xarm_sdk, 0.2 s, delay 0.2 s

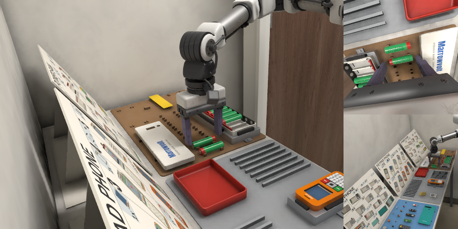R 615 -99 31, 0 1 -100, 91 42 0, 77. Base. Camera 670 556 405, 3 -90 -43, -99 2 -10
arm.set_servo_cartesian([615.0, -99.1, 31.0, 179.9, -0.4, 115.1])
arm.set_gripper_position(593)
base.move(0.0, 0.0, 0.0)

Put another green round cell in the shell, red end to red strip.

arm.set_servo_cartesian([614.6, -98.6, 26.3, 179.8, -0.3, 115.1])
arm.set_gripper_position(284)
base.move(0.0, 0.1, 0.0)
